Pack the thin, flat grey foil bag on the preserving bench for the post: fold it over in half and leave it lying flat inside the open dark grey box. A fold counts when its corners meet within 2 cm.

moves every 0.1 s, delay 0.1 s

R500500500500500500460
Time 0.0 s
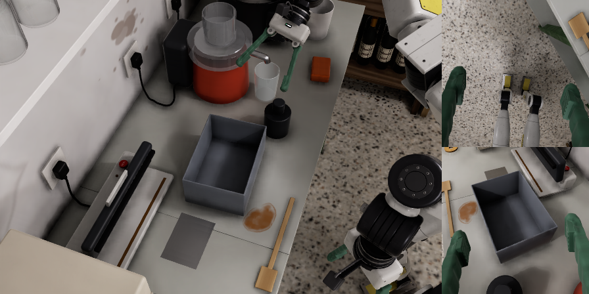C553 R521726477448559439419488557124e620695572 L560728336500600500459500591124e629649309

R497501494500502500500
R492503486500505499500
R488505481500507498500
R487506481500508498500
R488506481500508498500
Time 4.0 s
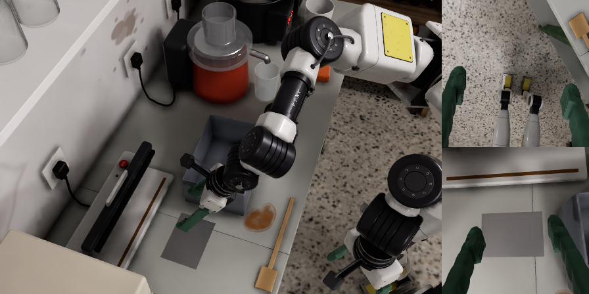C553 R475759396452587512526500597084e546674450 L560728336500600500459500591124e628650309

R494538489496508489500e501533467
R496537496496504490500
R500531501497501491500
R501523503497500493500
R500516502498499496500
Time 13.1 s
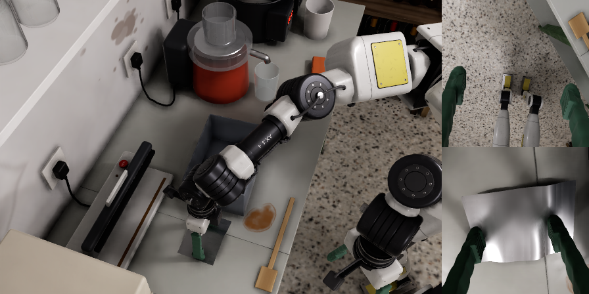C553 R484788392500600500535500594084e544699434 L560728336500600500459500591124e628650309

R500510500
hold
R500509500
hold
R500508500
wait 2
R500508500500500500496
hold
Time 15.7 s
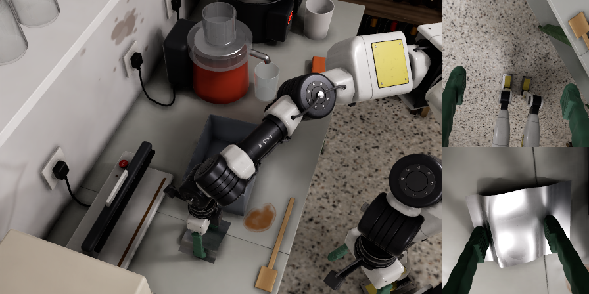C553 R485788392500600500535500594074e544699434 L561728336500600500459500591124e628650309

hold
R499508500500500500497
hold
hold
hold
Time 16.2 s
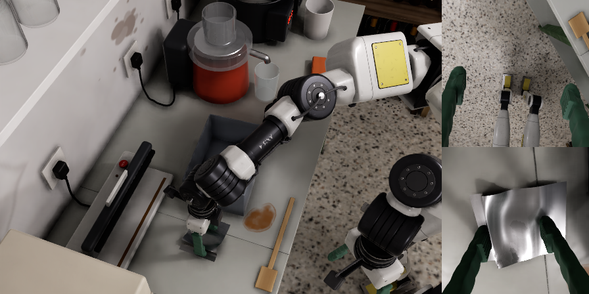C553 R485788392500600500535500594064e544699434 L561728336500600500459500591124e628650309

hold
R499508500500500500490
hold
hold
R500508500499499499497
hold
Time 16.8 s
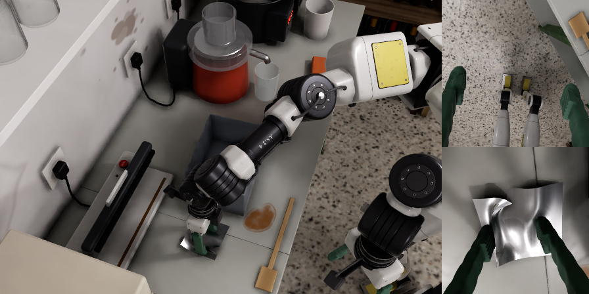C553 R485788392500600500535500594054e544699434 L561728336500600500459500591124e628650309

R499508499500500500500
hold
hold
hold
R499507499500500500539
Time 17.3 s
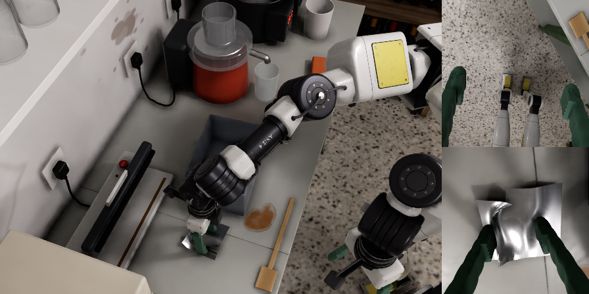C553 R485788392500600500535500594051e544699434 L561728336500600500458500591124e628650309

hold
hold
hold
hold
hold
R500507501
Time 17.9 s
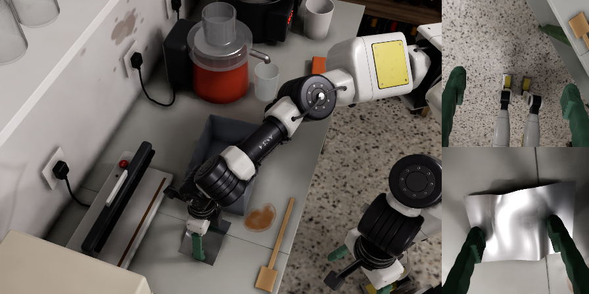C553 R485788392500600500535500594089e544700434 L561728336500600500458500591124e628650309

hold
hold
hold
R499499500
R500497501
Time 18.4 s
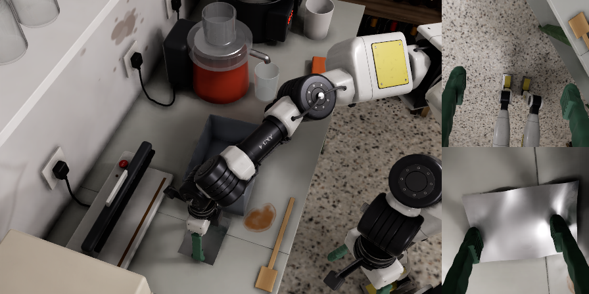C553 R485788392500600500535500594090e544699434 L561728336500600500459500591124e628650309

R500497504e496490511
R502497507e494488516
R502497505e496491511
Re498496504
hold
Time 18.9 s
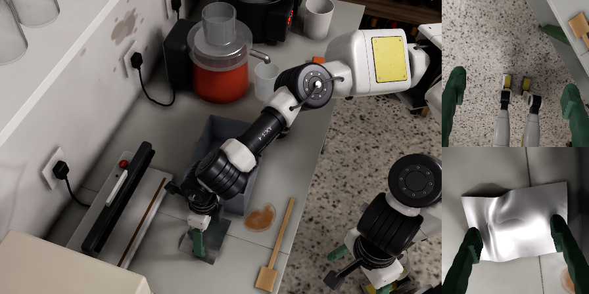C553 R485787394500600500535500594090e542695439 L561728336500600500458500591124e628650309

R500500500
hold
R500499500
R501494501
R502489503
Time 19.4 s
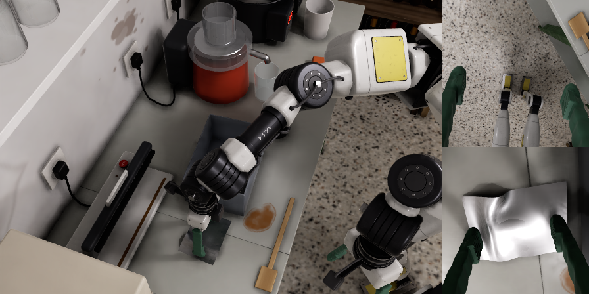C553 R485786394500600500535500594090e542695439 L560728336500600500459500591124e628650309

R501492502
R500497501
R500500500
hold
R500500500500500500460
R500500500500500500460
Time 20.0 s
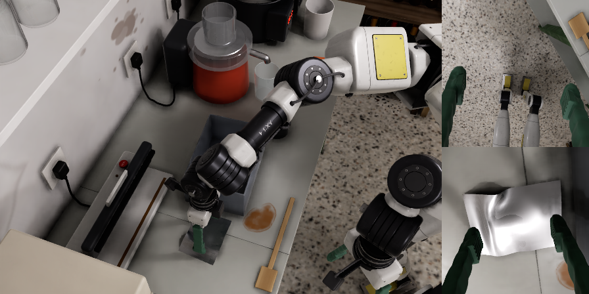C553 R485784394500600500535500594090e543693440 L560728336500600500459500591124e628650309

R500500500500500500460
R500500500500500500460
hold
R500500500
hold
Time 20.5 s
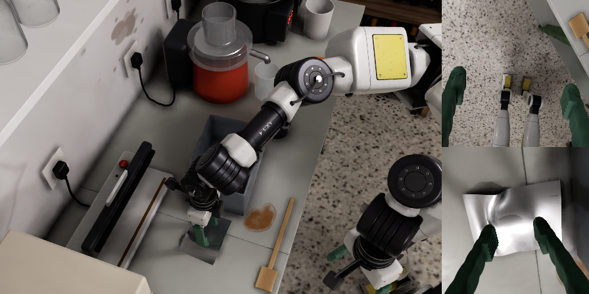C553 R486783394500600500535500594047e543693440 L560728336500600500459500591124e628650309

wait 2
R500502500
R500504500
R500506500
R500509500
R500510500
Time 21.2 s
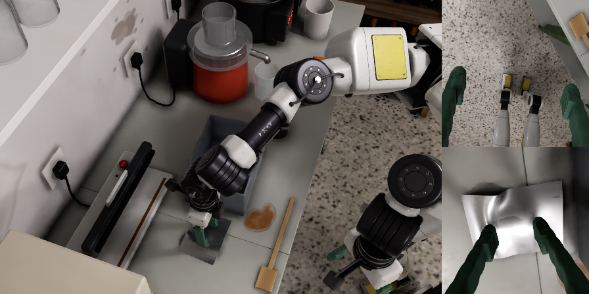C553 R486785394500600500535500594047e542694440 L560728336500600500459500591124e628650309

R500508500
R500506500
R500505500
R500506500
R500508500
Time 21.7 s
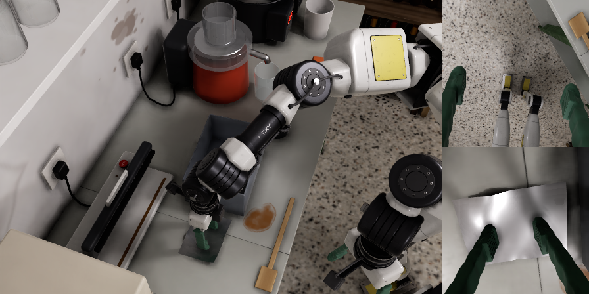C553 R486788394500600500535500594047e542695440 L561728336500600500458500591124e628650309

hold
hold
hold
R500508500499500499495
hold
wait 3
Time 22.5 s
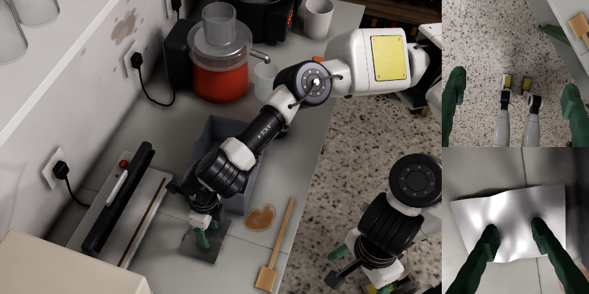C553 R486788395500600500535500594043e542696440 L561728336500600500459500591124e628650309

hold
hold
hold
R500508499500499500492
hold
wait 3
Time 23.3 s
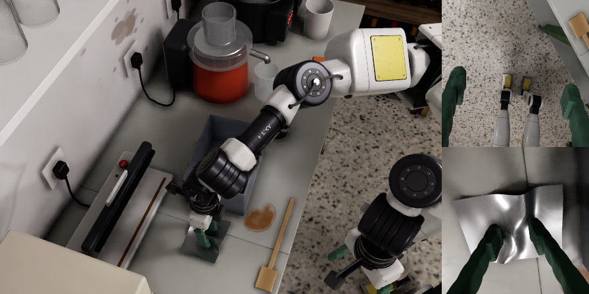C553 R486788395500600500535500594035e542696440 L561728336500600500459500591124e628650309

hold
hold
R499507500499500499490
R499508500
R499508499500500500500
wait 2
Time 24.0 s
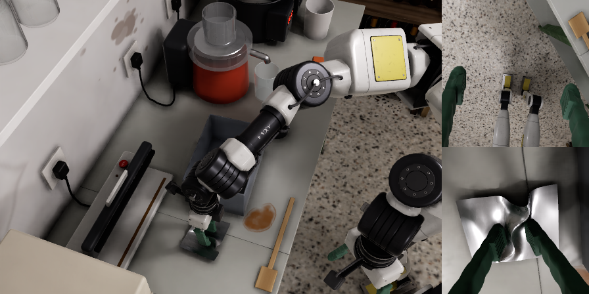C553 R486788395500600500535500594025e542696440 L561728336500600500459500591124e628650309

hold
R500507500500500499490
hold
R500508499
R500507500500499500500
R501507501500499500497
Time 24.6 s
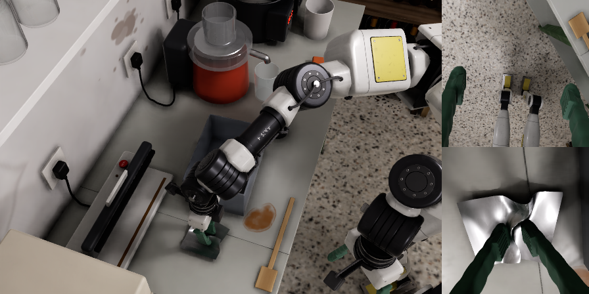C553 R485789394500600500535500594016e542696440 L561728336500600500458500591124e628650309

hold
R500508500
hold
hold
hold
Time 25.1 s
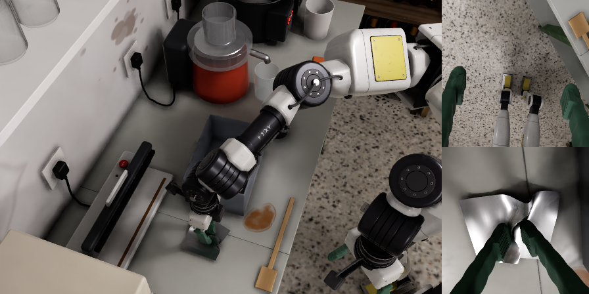C553 R486789395500600500535500594014e542696440 L561728336500600500459500591124e628650309

R500507500500500499493
hold
R500506500
hold
hold
hold
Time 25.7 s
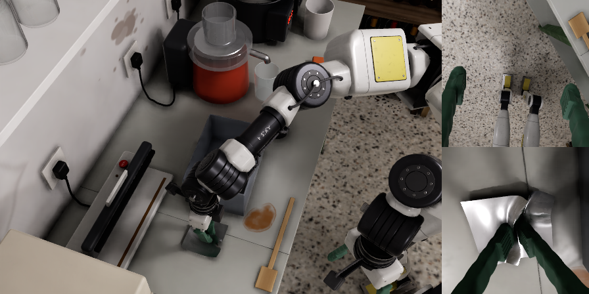C553 R486789395500600500535500594005e542696440 L561728336500600500459500591124e628650309

R500506499499500500497
hold
R500505500500500499505
hold
hold
